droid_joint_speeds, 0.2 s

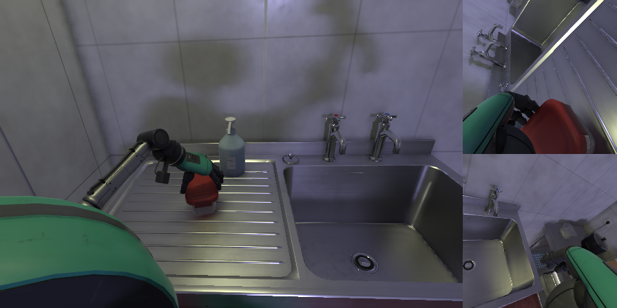R joints 122 1 -83 47 -100 90 -135, 589 28 444, 0 0 -100, 100 0 0, 96, tips 15 -12 123, 21 106 124, 4 106 125, -13 107 122, -28 104 102. L joints -9 54 36 89 73 -72 -59, 413 594 71, 15 26 -95, -86 51 1, 93, tips 15 8 124, 21 -99 125, 4 -100 125, -12 -93 122, -27 -94 107. Torso joints 319. Camera 86 68 508, 57 67 -47, 74 -67 -4

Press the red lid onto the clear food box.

[0.00, -0.01, 0.00, -0.02, 0.00, 0.00, -0.01, 0.00, 0.000, 0.000, 0.000, 0.000, 0.000, 0.000, 0.000, 0.000, 0.000, 0.000, 0.000, 0.000, 0.000, 0.000, 0.000, 0.00, -0.02, -0.03, -0.02, -0.01, 0.04, -0.03, 0.19, 0.000, 0.000, 0.000, 0.000, 0.000, 0.000, 0.000, 0.000, 0.000, 0.000, 0.000, 0.000, 0.000, 0.000, 0.000, 0.000]
